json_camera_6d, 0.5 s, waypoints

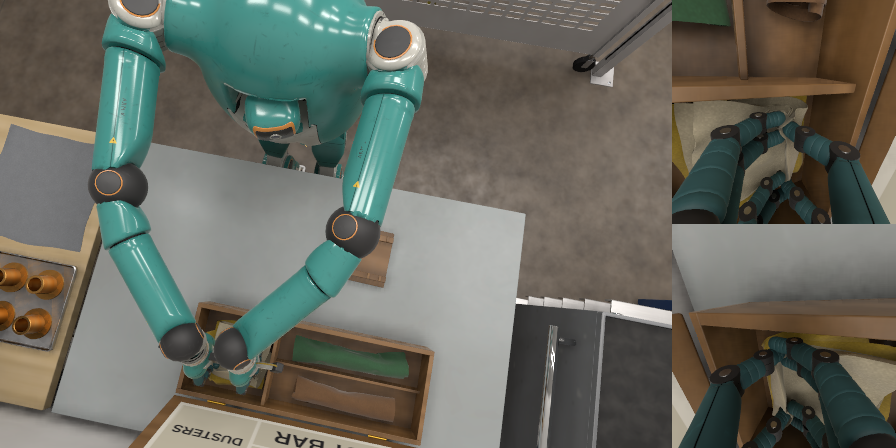R -294 331 875, -7 51 86, 19 -83 52, 0, tips 0 -7 144, 12 -8 142, -12 3 146. L -200 346 870, -8 52 85, -19 83 -53, 0, tips 0 7 142, 12 -7 144, -12 -6 144. Base. Camera 1804, 0 -17 -99
{"right": {"position": [-0.294, 0.331, 0.875], "rotation": [-0.979, -0.199, 0.041, 0.191, -0.835, 0.517], "gripper": 0.000, "thumb": [0.000, -0.007, 0.144], "index": [0.012, -0.008, 0.142], "middle": [-0.012, 0.003, 0.146]}, "left": {"position": [-0.200, 0.346, 0.870], "rotation": [0.979, 0.202, -0.035, -0.190, 0.827, -0.528], "gripper": 0.000, "thumb": [0.000, 0.007, 0.142], "index": [0.012, -0.007, 0.144], "middle": [-0.012, -0.006, 0.144]}, "base": [0.000, 0.000, 0.000]}

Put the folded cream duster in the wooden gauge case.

{"right": {"position": [-0.294, 0.329, 0.877], "rotation": [-0.979, -0.199, 0.040, 0.191, -0.835, 0.516], "gripper": 0.000, "thumb": [0.000, 0.014, 0.131], "index": [0.012, -0.018, 0.136], "middle": [-0.012, -0.016, 0.135]}, "left": {"position": [-0.200, 0.345, 0.871], "rotation": [0.979, 0.202, -0.035, -0.190, 0.828, -0.527], "gripper": 0.000, "thumb": [0.000, -0.011, 0.132], "index": [0.012, 0.007, 0.138], "middle": [-0.012, 0.008, 0.138]}, "base": [0.000, 0.000, 0.000]}
